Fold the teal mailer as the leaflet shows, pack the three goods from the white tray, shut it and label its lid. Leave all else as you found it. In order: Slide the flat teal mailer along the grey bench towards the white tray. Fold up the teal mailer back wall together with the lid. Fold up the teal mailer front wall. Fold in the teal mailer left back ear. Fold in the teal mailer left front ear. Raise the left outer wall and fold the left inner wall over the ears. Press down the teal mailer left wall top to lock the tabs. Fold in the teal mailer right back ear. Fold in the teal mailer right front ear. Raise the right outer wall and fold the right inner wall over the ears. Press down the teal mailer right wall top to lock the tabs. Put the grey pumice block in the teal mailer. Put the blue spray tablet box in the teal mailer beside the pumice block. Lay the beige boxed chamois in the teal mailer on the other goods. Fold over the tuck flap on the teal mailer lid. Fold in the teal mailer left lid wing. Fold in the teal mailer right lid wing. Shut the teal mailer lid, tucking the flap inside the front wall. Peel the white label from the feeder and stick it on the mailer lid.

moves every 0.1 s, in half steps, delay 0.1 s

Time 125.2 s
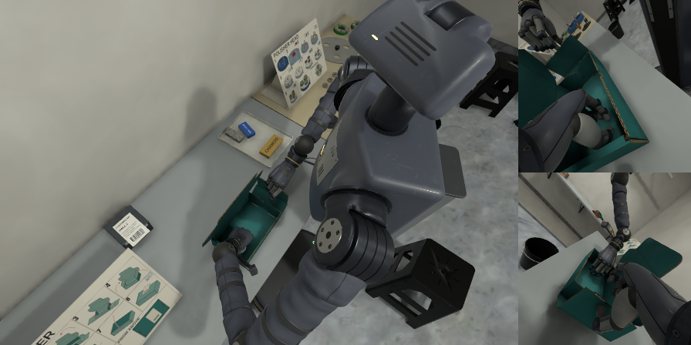C559 R529741370470593480451467419032t516514607i516578607m506544574r490540567l479539560e593665458 L500767328492600503445499417016t516470623i521445622m504433625r487433621l472430609e507678243

R449486423 Lt500505502
R447492419t499507497 Li501490502m499498501
R458492437t499509496 Lt503492500i501488503
R494484494t499511495 Lt504483499i501485504m499496502
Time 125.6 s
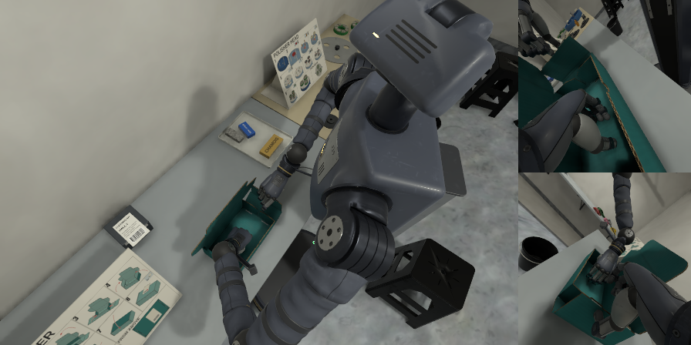C559 R521740359472594482450470419037t517508610i516578607m506544574r490540567l479539560e582674454 L499767327491600502445496417036t512491625i521443622m504436623r487433621l472430609e506678243

R529480550t498512494 Lt505478499i501483505m500494503
R551486585t498508495 Lt506476498i501483504
R559496598499500499500t499500500 Lt506476497i501483504m500496502
R557504599496500499500t501496502 Lt506480497i501483504
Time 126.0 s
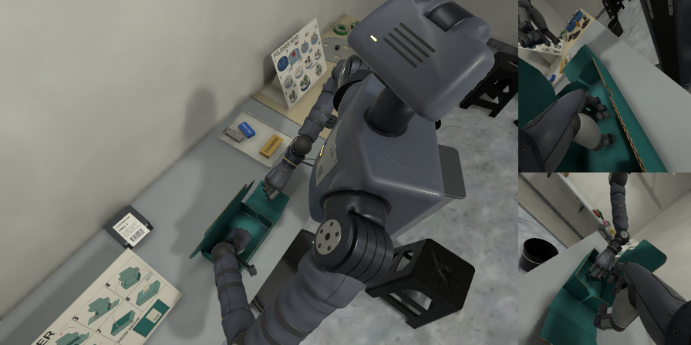C559 R528736369471594480451468419024t515522604i516578607m506544574r490540567l479539560e588666459 L499767327491600503445497417028t513478625i521437624m504432625r487433621l472430609e506678243

R554510596493500499500t501494502 Lt505485497i501483503
R553516595490498499500 Li501482503
R552522594486498500500 Lt500504500i501480503
R546534594482498502500t500499500 Lt497511502i501480503
